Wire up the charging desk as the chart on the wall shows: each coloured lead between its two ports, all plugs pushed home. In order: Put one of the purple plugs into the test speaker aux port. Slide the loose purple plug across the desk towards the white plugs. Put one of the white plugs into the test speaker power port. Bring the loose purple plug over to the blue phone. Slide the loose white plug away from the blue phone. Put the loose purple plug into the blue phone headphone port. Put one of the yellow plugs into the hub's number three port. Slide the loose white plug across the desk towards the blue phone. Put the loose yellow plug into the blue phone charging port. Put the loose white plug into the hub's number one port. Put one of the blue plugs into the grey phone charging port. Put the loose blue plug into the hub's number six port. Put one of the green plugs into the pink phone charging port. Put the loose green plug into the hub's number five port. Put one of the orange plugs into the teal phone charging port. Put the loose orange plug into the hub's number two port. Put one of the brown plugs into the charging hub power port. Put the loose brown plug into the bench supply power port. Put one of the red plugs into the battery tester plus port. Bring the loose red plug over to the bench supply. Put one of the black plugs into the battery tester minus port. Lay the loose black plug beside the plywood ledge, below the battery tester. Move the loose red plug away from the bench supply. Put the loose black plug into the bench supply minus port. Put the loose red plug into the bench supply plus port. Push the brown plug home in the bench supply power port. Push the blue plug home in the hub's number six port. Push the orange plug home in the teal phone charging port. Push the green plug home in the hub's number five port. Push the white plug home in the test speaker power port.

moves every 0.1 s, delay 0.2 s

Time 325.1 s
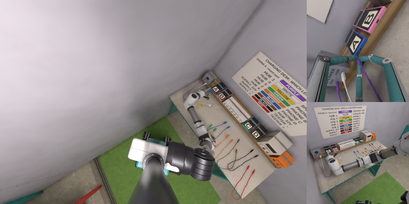C569 R628776388577541549465591479003t500492696i504507697m496508697e586737265

Rt500516494
R510498503500500499500t500519492i475481486m524480486
hold
hold
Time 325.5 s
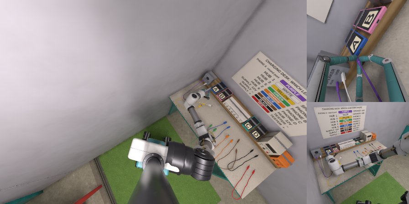C569 R629776389577541549465591479003t500493696i504507697m497509697e587737265

R501499503t500516494m516477488
Ri475487487m516479488
Rt500491505i508506504m485499505
R497498501i508506503
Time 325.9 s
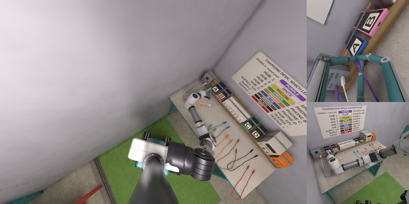C569 R630776389577540549466591478000t500496695i504500697m505509695e586737265

R495499500501500499500m485498504
R493500499503500495500t500492503m492497501
R489504496506501491500m496495500
R486507494508501487500t500499500m499498500
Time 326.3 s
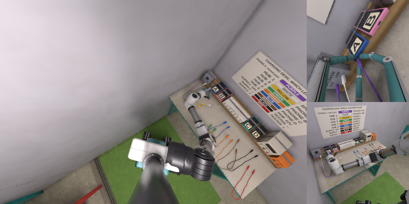C569 R629776389578539549467592479014t500487700i512506699m489508700e585737265

R485507494509501486500t500501500m501500500
R489505497507501489500
hold
R497501499
